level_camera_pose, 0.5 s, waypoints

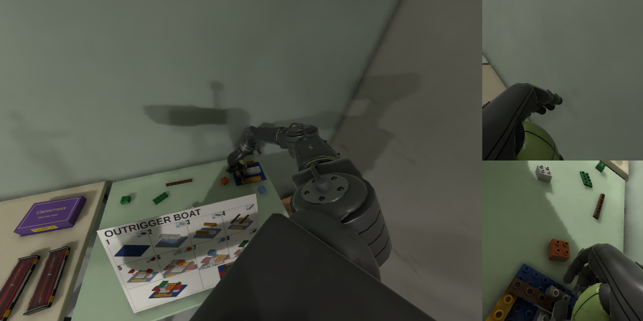R -18 665 558, 10 99 -9, -96 8 -25, 13, tips 17 27 104, 17 68 108, 6 43 74, -10 40 66, -21 39 59. L -528 134 151, 23 37 90, 97 -3 -23, 96, tips 15 12 123, 21 -106 124, 4 -106 125, -13 -107 122, -28 -104 102. Base. Head -50 46. Camera 691, 0 72 70, 100 0 0
R496666389510599491404508475013t500500500i500500500m500500500r500500500l500500500 L368533288523537590597497477096t500500500i500500500m500500500r500500500l500500500 B500500500 E500500

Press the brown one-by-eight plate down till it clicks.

R496664389510599491404507474016t499498504m500500499 L368534288
